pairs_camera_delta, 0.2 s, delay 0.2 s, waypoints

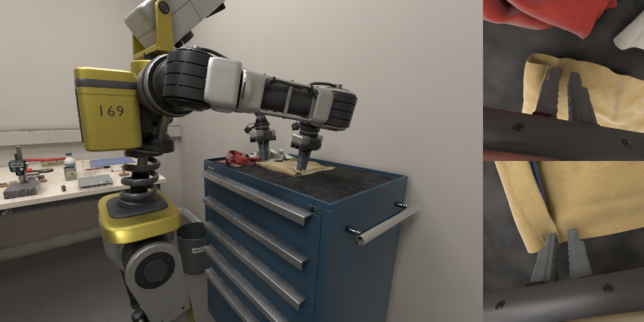R 222 21 843, -11 94 34, 82 -11 56, 12. L 102 -14 1005, 10 99 6, 82 -11 56, 12. Base. Camera 614, 0 -98 -20

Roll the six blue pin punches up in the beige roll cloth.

R: position x=+12 y=-4 z=+7 rotation rx=-0.1 ry=+0.3 rz=+0.0 | L: position x=+11 y=-3 z=+8 rotation rx=+0.0 ry=+0.0 rz=-0.1 | base forward=+0 left=+0 turn_left=+0.0
